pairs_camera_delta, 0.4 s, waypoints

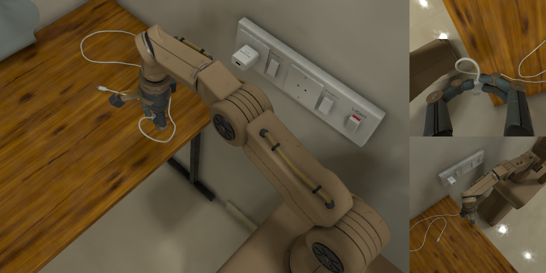R -109 -37 941, -10 52 85, -43 -79 44, 6, tips 0 -11 107, 10 7 107, -10 11 109. Camera 932, 4 -52 -85

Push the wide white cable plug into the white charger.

position x=+102 y=-60 z=-12 rotation rx=+14.7 ry=-7.6 rz=-19.5 grip=-6 thumb thumb_x=+0 thumb_y=+11 thumb_z=-7 index index_x=+0 index_y=-9 index_z=-5 middle middle_x=+0 middle_y=-12 middle_z=-6
